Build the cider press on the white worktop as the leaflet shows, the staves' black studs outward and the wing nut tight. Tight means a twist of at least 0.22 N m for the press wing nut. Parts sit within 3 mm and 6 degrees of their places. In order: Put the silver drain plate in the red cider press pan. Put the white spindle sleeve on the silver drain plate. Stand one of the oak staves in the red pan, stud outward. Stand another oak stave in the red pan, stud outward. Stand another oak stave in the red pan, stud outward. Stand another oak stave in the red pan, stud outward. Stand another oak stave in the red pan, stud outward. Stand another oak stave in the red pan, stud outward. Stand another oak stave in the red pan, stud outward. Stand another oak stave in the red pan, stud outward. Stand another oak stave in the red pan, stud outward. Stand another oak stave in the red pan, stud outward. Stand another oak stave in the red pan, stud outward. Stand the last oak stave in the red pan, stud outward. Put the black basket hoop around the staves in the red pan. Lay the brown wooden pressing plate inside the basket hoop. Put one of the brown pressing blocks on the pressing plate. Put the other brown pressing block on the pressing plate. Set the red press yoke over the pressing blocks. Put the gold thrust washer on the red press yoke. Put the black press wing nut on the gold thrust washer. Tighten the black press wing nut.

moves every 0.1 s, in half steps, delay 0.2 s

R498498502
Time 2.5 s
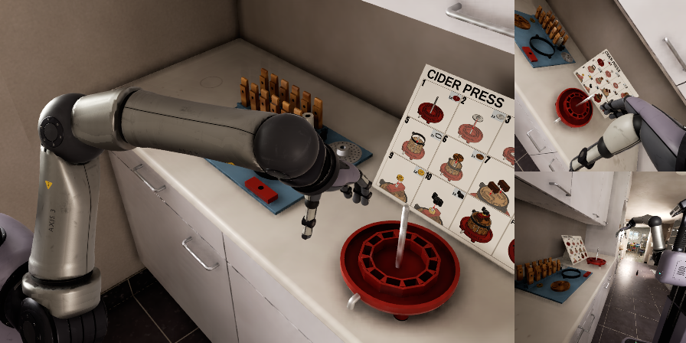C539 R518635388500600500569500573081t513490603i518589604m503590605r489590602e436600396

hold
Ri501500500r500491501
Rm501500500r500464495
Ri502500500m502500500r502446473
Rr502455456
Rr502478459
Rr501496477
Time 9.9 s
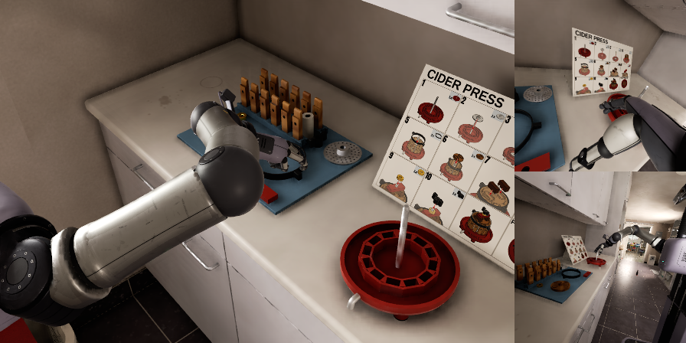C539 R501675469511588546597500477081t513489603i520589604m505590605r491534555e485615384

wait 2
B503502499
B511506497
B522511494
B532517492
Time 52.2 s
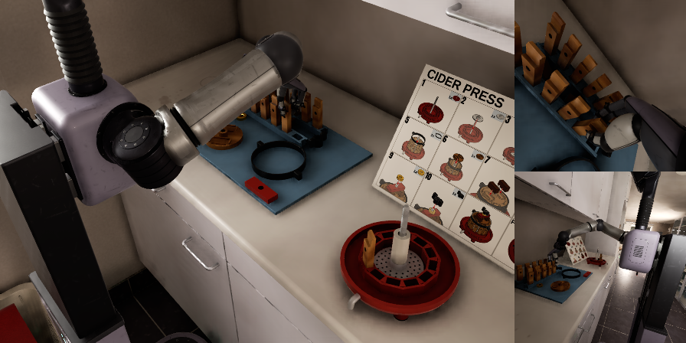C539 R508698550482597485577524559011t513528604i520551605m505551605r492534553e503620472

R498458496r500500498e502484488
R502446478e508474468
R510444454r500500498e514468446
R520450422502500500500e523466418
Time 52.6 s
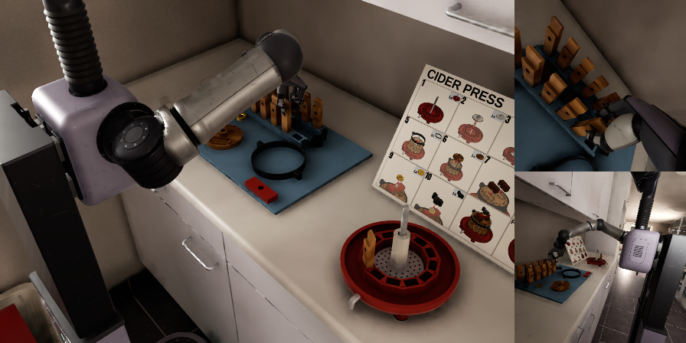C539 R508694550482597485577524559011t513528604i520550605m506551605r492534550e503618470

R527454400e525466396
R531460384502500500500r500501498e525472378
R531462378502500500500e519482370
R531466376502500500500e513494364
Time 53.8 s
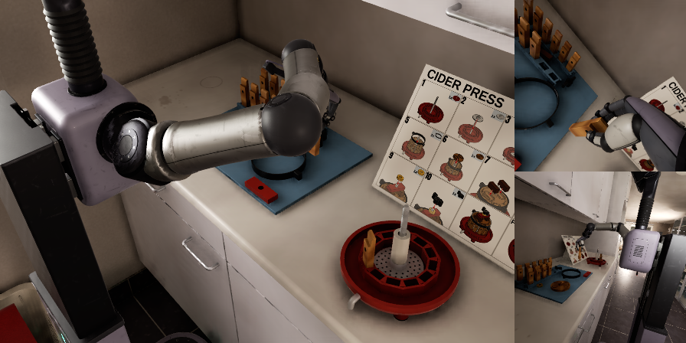C539 R524673493482598491577520561010t512528604i520550605m506551605r492536546e504620405

R533466378
R535466378502500500500
R535466378502500500500
R535466378e460584466
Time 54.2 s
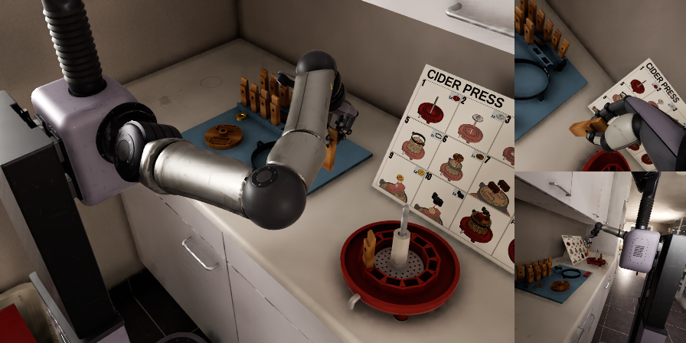C539 R530667471483598493576518563010t512528604i520550605m506551605r492536546e496638388

R535466378500498500500e460562472
R535466376500500500500e464546478
R533466376502500500500e468536482
R533472376502500500500e472526484
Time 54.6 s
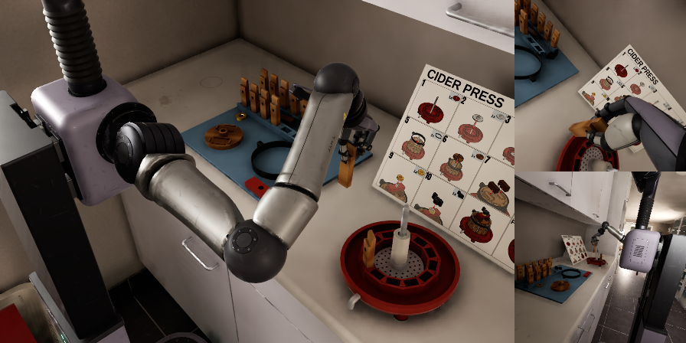C539 R536661450483598495576516563010t512528604i520550605m506551605r492536546e489651383

R533482380e474514484
R531506394500500500500e474518486
R525534414500500500500
R516570440
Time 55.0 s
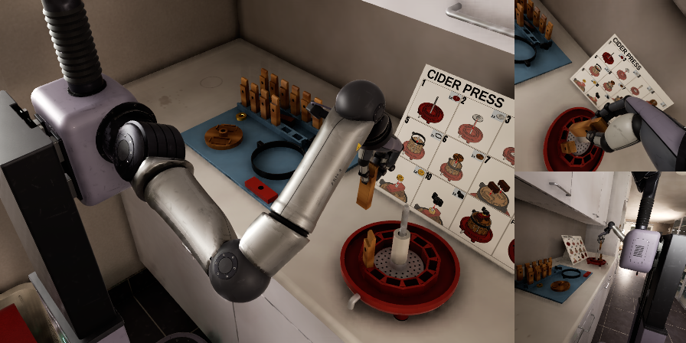C539 R542657428483598497576515564010t512528604i520550605m506551605r492536546e484656380

R510596464
R504604484
R502598494
R500580500e472532498
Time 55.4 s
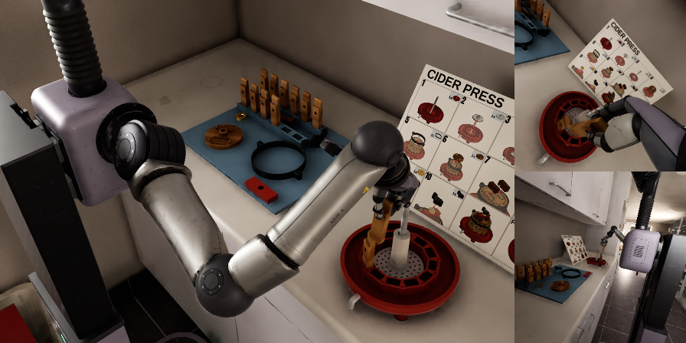C539 R545670418483598497576515564010t512528604i520550605m506551605r492536546e477663378

R500562502e482526502
R500536502t502510497i500495499r500501500
hold
R498502502
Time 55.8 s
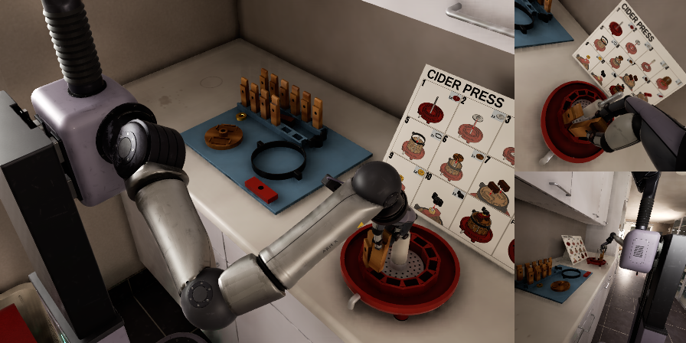C539 R545684417483598497575515564010t512528604i520550605m506551605r492536546e473667378

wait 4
R500500504
hold
hold
R500498504
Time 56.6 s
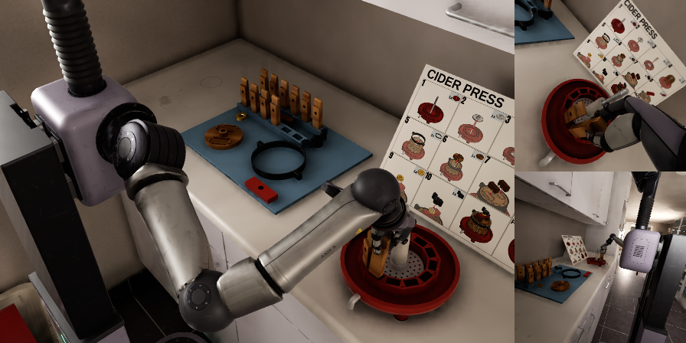C539 R545685417483598497576515564010t513528604i520550605m506551605r492537546e473668378

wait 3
R500500502502502498500
R500500502504504498500
R500502500
R500502500
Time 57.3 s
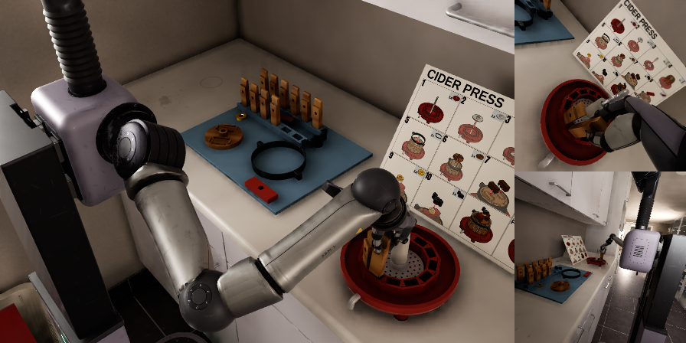C539 R546685418483599498576514563010t513528604i520550605m506551605r492537546e473668378

R500504500
R500504502
R502504502
R502504500
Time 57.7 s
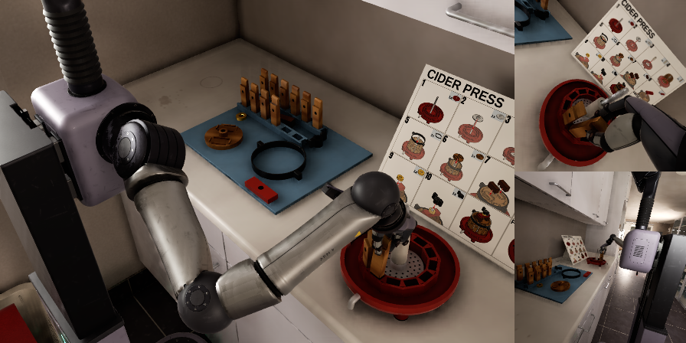C539 R546686418484599499577513563010t513528604i520550605m506551605r492537546e472668378

hold
R500502500
R496504506496500496500
R492504510490500492500
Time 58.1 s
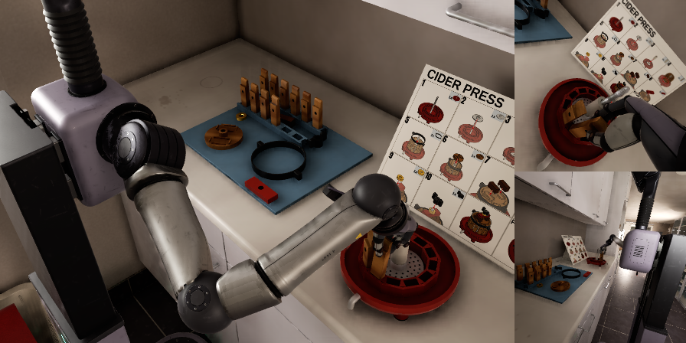C539 R546687417484599499577513563010t513528604i520550605m506551605r492537546e472668378

R492504510
hold
hold
hold
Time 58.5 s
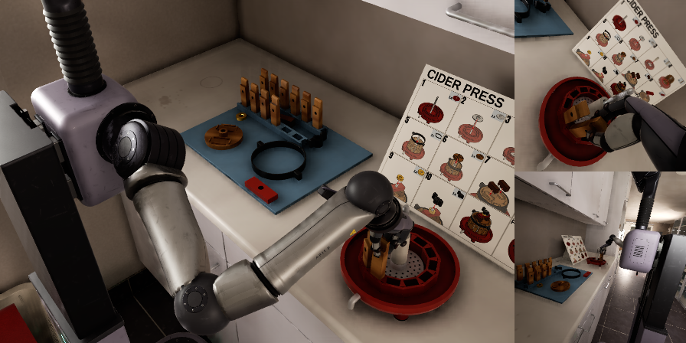C539 R545688418487599495577513562010t513528604i520550605m506551605r492537546e471669378

R498506504498500498500
R496514506496500496500
R496522506496500496500
R498522504t501507498i499496498m499496499
R500518502t500502500i500499500m500499500
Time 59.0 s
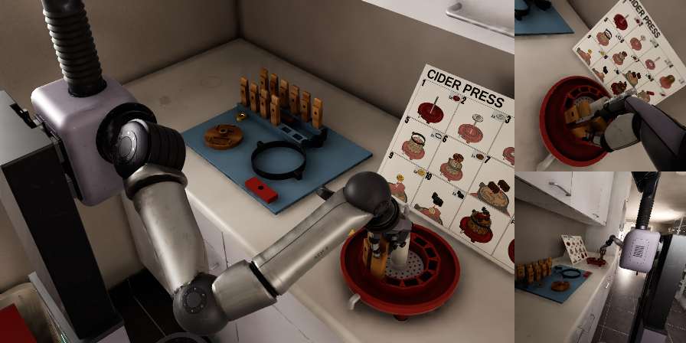C539 R545689418488599494577513562010t513528604i520550605m506551605r492537546e470669378

R500510502t500499500i500501500m500501500
R500504502t500498500i500502500m500502500
Rt500497500i500503500m500503500
Rt500496500i500505500m500504500
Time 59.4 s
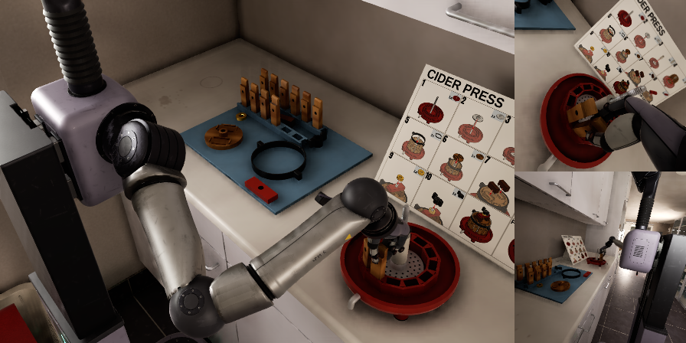C539 R545692419489599493578513562013t513526604i521551606m506552605r492537546e469670378

Rt500495500i500507500m500506500r500499504
Rr500497505
Rr500498506
R498496502i499501500r500499505
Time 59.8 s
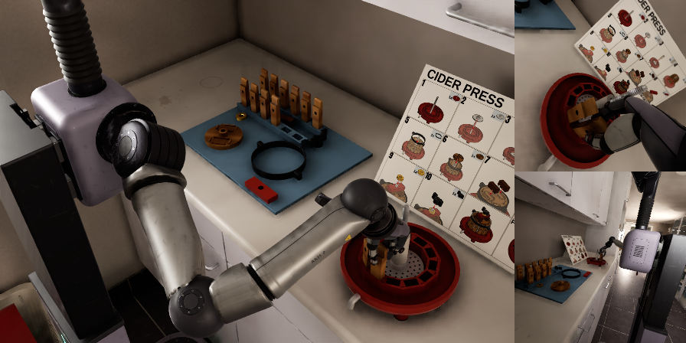C539 R545693419489599493578513562022t513522604i520557605m506557605r492536548e469670378

R498476502r500500504
R498452502
R498420508e526480502
R498400516e540472506
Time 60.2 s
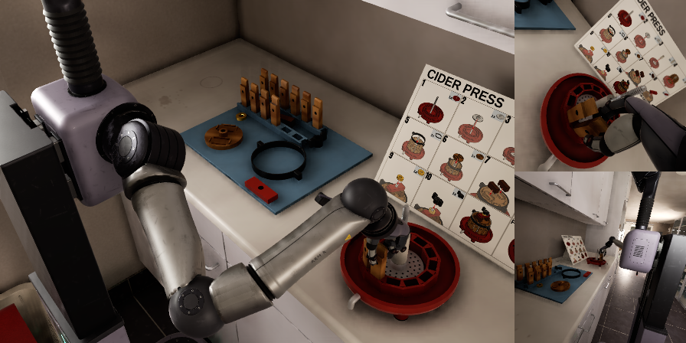C539 R545690419489599493578513562026t512521604i520559605m506559605r492534554e470669377

R496398532
R494412548
R490442574500500498500
R485470598
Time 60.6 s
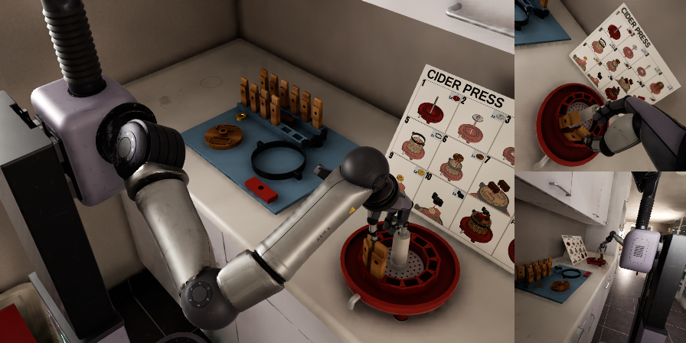C539 R545674422489599493578513562026t512520604i520559605m506559605r492534555e477663378

R481494618502500496500
R481506628
R481512634504500496500
R481512634
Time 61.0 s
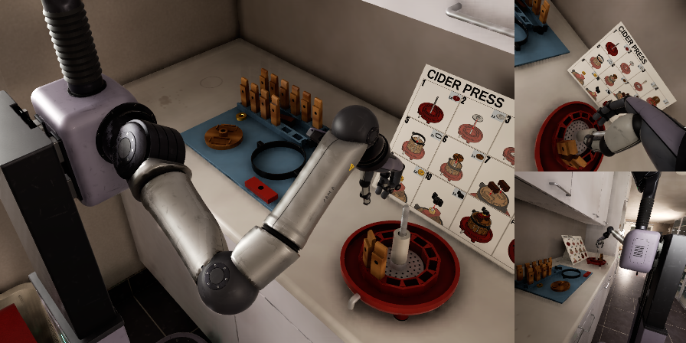C539 R542669439491599493578511562026t512520604i520559605m506559605r492534555e484656380

R481514634504498496500
R481514634
R481514634504500496500
R479512634
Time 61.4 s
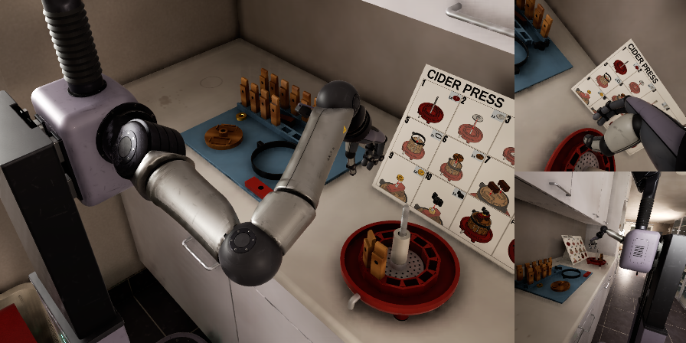C539 R539671462493600494578509562026t512520604i520559605m506559605r492534555e494643386

R479512634504500496500
R481512634504500496500
R481514636504500496500
R481512636504500496500
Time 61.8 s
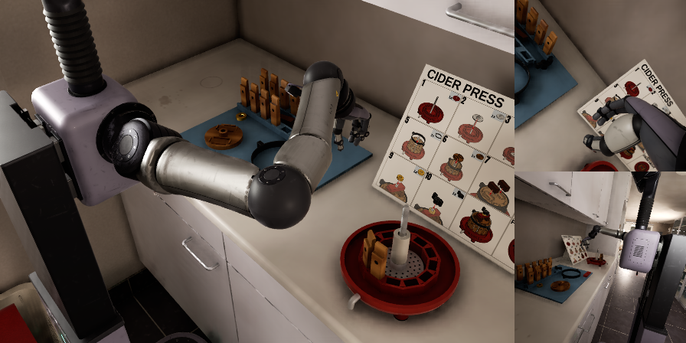C539 R536674485494600496578507562026t512520604i520559605m506559605r492534555e504627402

R481512636504500496500
R481512634504500496500
R481512634504500496500e515480630
R481512634504498496500e507492630
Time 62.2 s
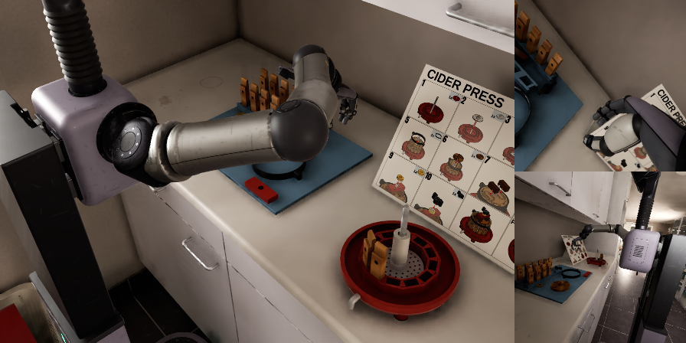C539 R533676509496600497578505562026t512520604i520559605m506559605r492534555e510617424

R481514634504500496500e499502630
R481516632504500496500e491510630
R481522626504500496500e485520622
R481528614
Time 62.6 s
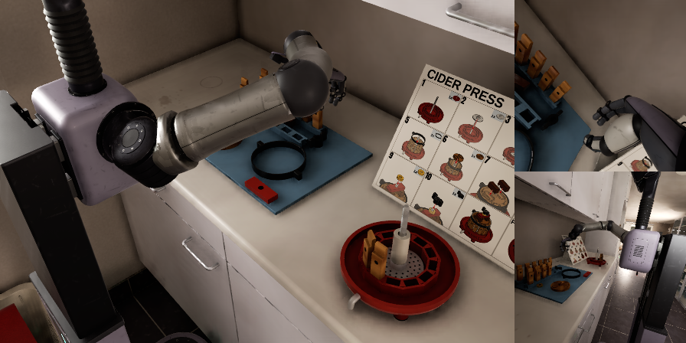C539 R530679532498600498578503562026t512520604i520559605m506559605r492534555e510616448

R487536584502500496500
R492538552
R498528522
R498512508
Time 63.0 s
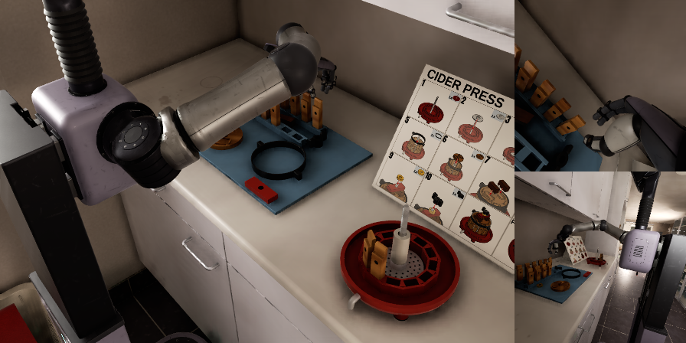C539 R528685551499600499578501562026t512520604i520559605m506559605r492534555e507620464

hold
R498498500
hold
hold
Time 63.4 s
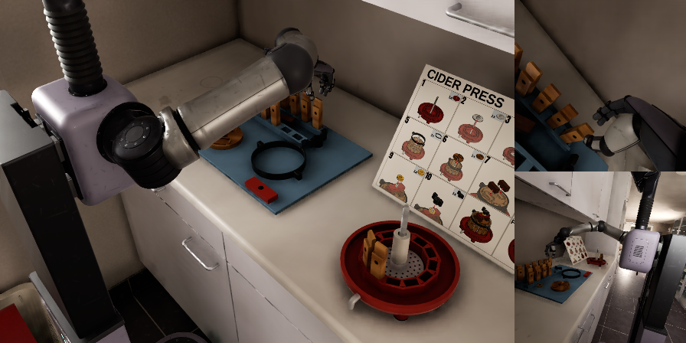C539 R528687553500600500578500562026t512520604i520559605m506559605r492534555e507621465

hold
hold
R496496498
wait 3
R498512500
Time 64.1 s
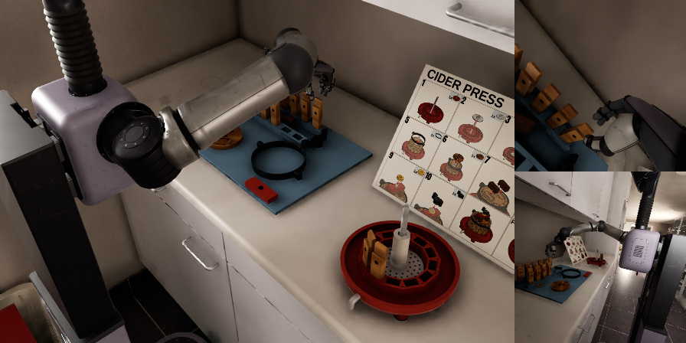C539 R528687552500600500578500562026t512520604i520559605m506559605r492534555e507621465

R498526500
R498538500
R498540500t500504500i500496500m500496500
R498540500i500495500m500495500e504522504
R498534500502500500500t500504500i500495500m500495500e506524502
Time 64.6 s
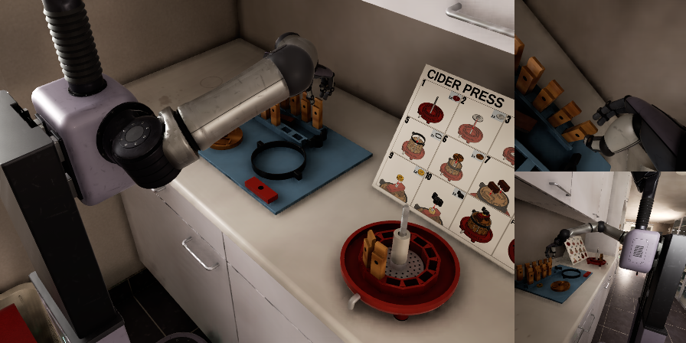C539 R528692552500600500578500562026t512520604i520559605m506559605r492534555e507623466

R498522500t500504500i500495500m500495500
Ri500495500m500495500
Rt500503500i500495500m500495500
Rt500504500i500494500m500495500
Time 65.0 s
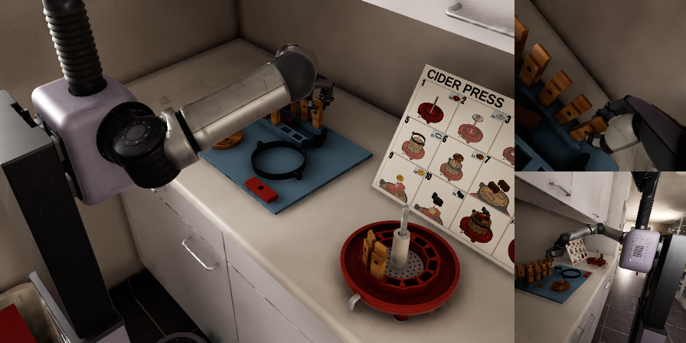C539 R528698552500600500578500562015t513525604i520553606m506552605r492534555e508626466

Rt500499500i500497500m500499500
Rt500505499i500498499m500498499
Rt501510497i499497498m499497498r500500498
Rt501513496i499496498m499495497
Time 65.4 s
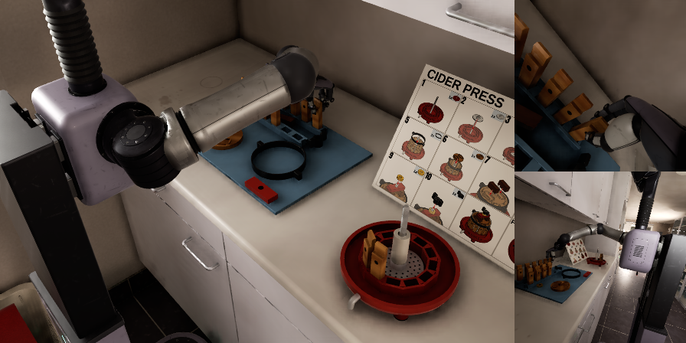C539 R528698552500600500578500562012t513525605i520549606m506549606r492534555e508626466

Rr500500498
R498496500t501512497i499494498m500494498r500500498
R498478500r500500498
R498456496r500500498
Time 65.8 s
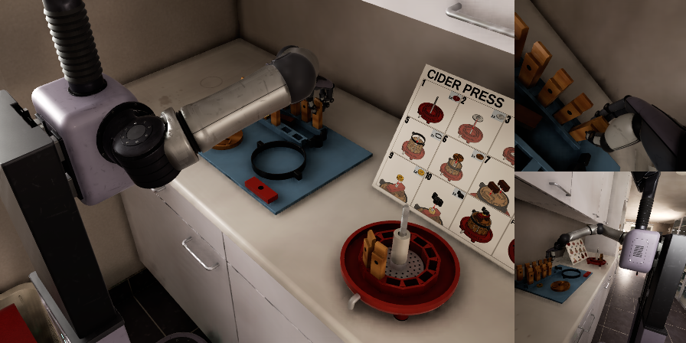C539 R528698552500600500578500562010t513527604i520550605m505549605r492534553e508626466

R500444478500496500500
R504444452500494500500r500500498
R513450420500490500500
R517454394502488500500e523476382
